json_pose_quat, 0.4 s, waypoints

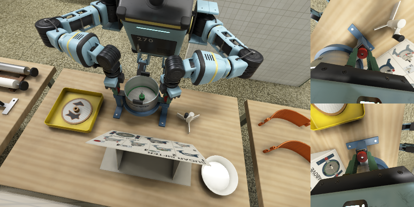R 463 -121 154, 0 0 -100, -100 -2 0, 28. L 462 129 154, 1 -1 -100, 83 55 0, 28. Base. Camera 897 104 803, -52 -4 -85, -17 98 6
{"right": {"position": [0.463, -0.121, 0.154], "rotation": [0.001, 0.714, -0.700, 0.000], "gripper": 0.028}, "left": {"position": [0.462, 0.129, 0.154], "rotation": [0.005, 0.473, 0.881, -0.003], "gripper": 0.028}, "base": [0.000, 0.000, 0.000]}

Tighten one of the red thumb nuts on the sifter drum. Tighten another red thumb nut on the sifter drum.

{"right": {"position": [0.463, -0.121, 0.153], "rotation": [0.005, 0.716, -0.698, -0.002], "gripper": 0.039}, "left": {"position": [0.462, 0.129, 0.155], "rotation": [0.008, 0.472, 0.882, -0.001], "gripper": 0.039}}
